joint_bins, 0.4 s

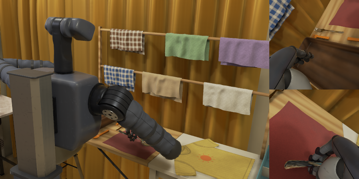R joints 37 32 -64 129 12 -109 83, 427 -113 35, 0 0 -100, 96 -29 0, 0, tips 15 43 123, 24 50 125, 6 51 124, -10 43 56, -22 41 50. L joints 118 77 -120 119 95 -48 -3, 473 282 172, 0 0 -100, -75 66 0, 96, tips 15 12 123, 21 -106 124, 4 -106 125, -13 -107 122, -28 -104 102. Torso joints 661. Base. Camera -715 -689 680, 86 43 -28, 46 -89 4

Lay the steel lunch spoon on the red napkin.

123 117 127 118 116 113 144 0 128 129 127 128 127 127 128 127 127 128 128 128 128 128 128 128 128 128 128 128 128 128 255 128 128 128 128 128 128 128 128 128 128 128 128 128 128 128 128 128 128 128
